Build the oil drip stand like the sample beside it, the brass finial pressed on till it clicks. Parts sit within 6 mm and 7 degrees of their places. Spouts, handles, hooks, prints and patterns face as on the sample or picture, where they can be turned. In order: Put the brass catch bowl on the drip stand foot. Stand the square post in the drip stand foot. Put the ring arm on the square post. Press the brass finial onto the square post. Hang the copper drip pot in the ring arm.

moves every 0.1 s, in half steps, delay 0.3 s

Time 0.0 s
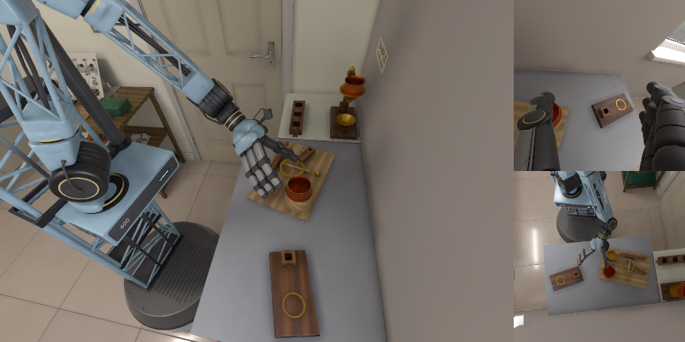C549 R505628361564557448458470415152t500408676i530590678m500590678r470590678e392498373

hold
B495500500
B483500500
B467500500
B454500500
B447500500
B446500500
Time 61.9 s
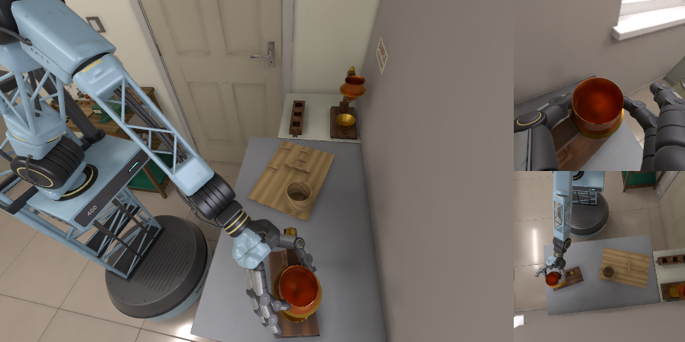C549 R507644289562558448435501424074t500447676i530595676m500545678r470594676e398516363

R500502500t500508500m500487499
Rt500503500m500496500
Rt500499500m500501500
hold
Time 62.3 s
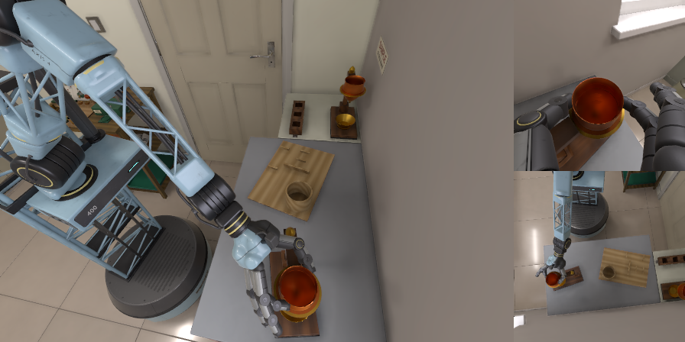C549 R507645289562559448435501424074t500447676i530595676m500545678r470594676e399516363

Rt500499500
Rt500499500m500500499
Rt500497501m500502500
Rt500488501i500510495m500509500r500510495
Rt500481501i500517491m500515500r500519489
Rt500483500i500517490m500515500r500520488
Ri500516489m500511500r500519488
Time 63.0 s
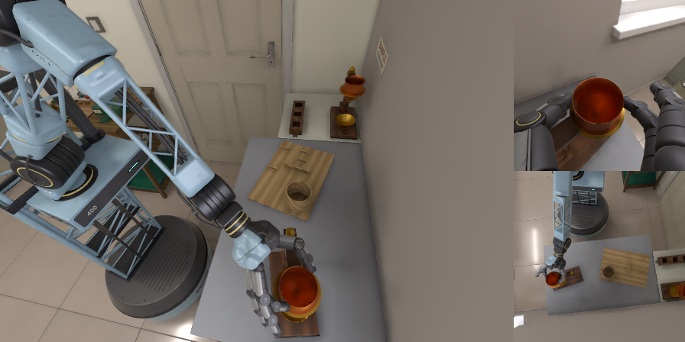C549 R507645289562558448435501424080t500445676i530595676m500548678r470594676e399516363

R498498501i500513490r500513491
R486488510t500499499i500510493r500508494
R473474521t500501499i500506495r500503497
R465462528t500502499i500503497r500501498
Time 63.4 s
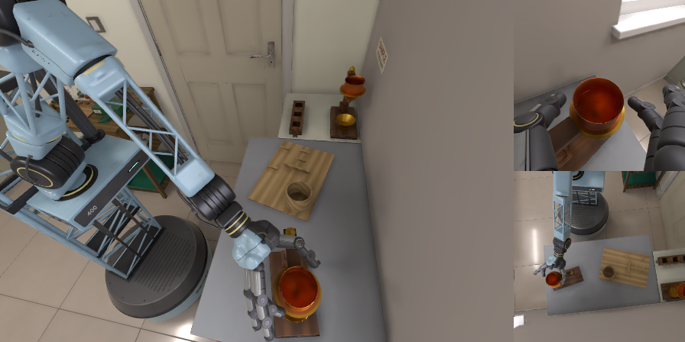C549 R507645289562559448435501424114t500427677i530613666m500564678r470616664e399516363

R461456531t500502500r500502498
R460446533t500502500r500505496
R460438533t500503500r500505496
R466446525t500503500e446472542
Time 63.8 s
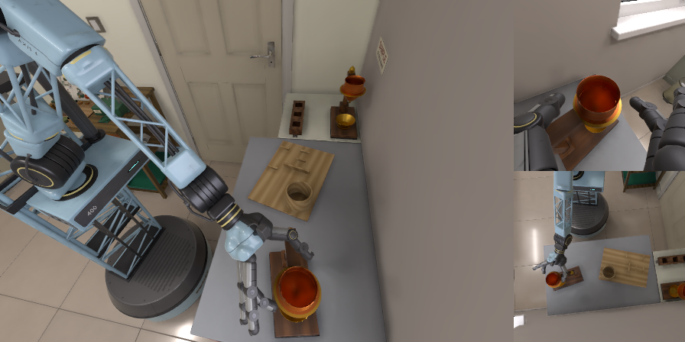C549 R502640293562558448435501424116t500427676i530623658m500566678r470621660e393512366

R478460517t500503500e462482535
R489478512499500502500t500503500e477490520
R492486502
R496494501
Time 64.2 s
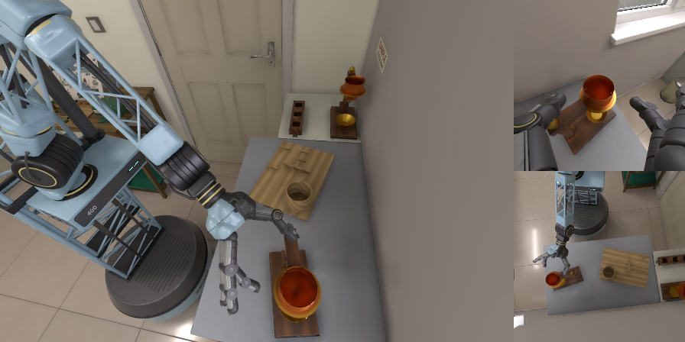C549 R494628299562558448435501424113t500429676i530624657m500566678r470624657e380505374

R499496502
hold
hold
hold
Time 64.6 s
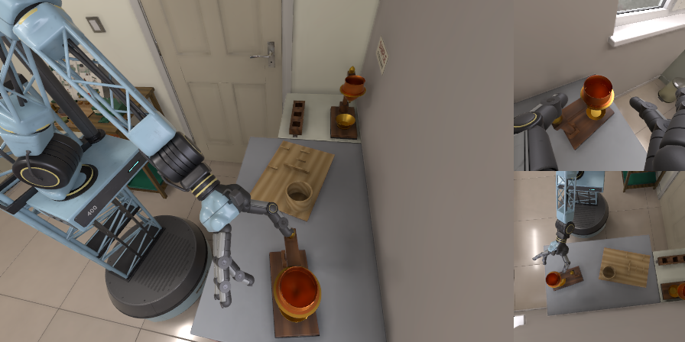C549 R492625301562559448435500424111t500431676i530624657m500566678r470624658e376503376

hold
hold
hold
hold
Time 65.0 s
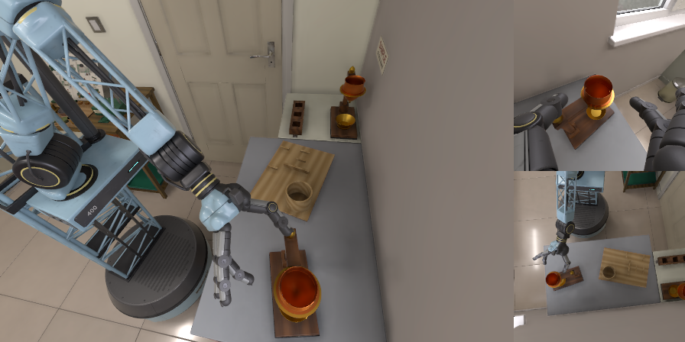C549 R492625301562559448435500424111t500432676i530624657m500566678r470623658e376503377

hold
hold
hold
hold
